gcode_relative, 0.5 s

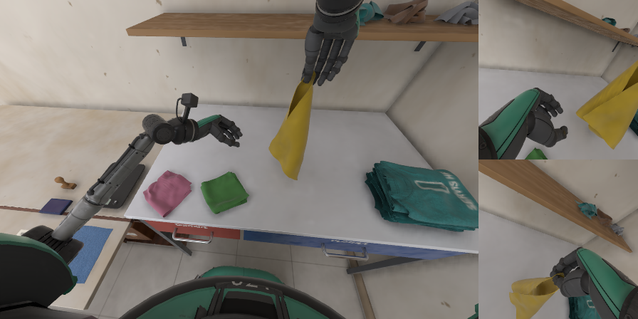R 495 -108 1197, 2 0 -100, 91 -42 1, 0, tips 17 49 121, 25 54 125, 4 54 126, -12 48 121, -27 50 110. L 477 56 1016, -1 -79 -61, -100 1 1, 26, tips 15 -27 124, 21 -68 125, 4 -69 125, -13 -69 122, -28 -71 110. Base. Head 6 46. Camera 110 8 1353, 64 7 -76, 10 -99 -1

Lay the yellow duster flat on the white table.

T2 G91 G1 X19.7 Y-43.7 Z2.4 A-1.9 B0.0 C-15.3 S25.5
T2 M100 (thumb) 0.1 -0.2 0.0
T2 M100 (index) 0.0 1.3 0.0
T2 M100 (middle) -0.2 1.4 0.0
T2 M100 (ring) 0.0 1.1 0.0
T2 M100 (little) -0.3 1.0 0.0
